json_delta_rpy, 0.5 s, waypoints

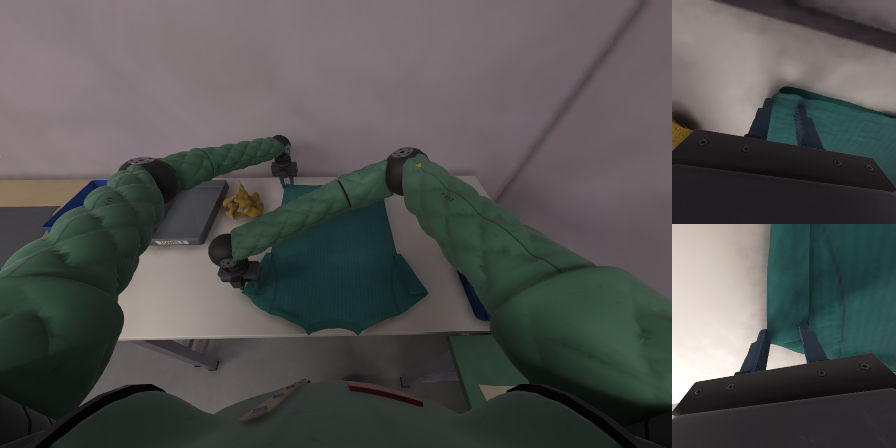R 474 289 26, 0 1 -100, 2 -100 -1, 41. L 995 236 21, 0 0 -100, 1 -100 0, 31. Base. Head 0 49. Camera 145 5 724, 65 0 -76, 0 -100 0

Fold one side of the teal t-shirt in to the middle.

{"right": {"position": {"x": 0.5, "y": -0.2, "z": -4.7}, "rotation": {"roll": 0.0, "pitch": 0.1, "yaw": 0.0}, "grip": 0.35}, "left": {"position": {"x": 3.0, "y": 1.7, "z": -2.6}, "rotation": {"roll": 0.0, "pitch": -0.1, "yaw": 0.0}}, "base": {"forward": 0.2, "left": 0.0, "turn_left": 0.0}, "head": {"pan": 0.0, "tilt": -0.1}}
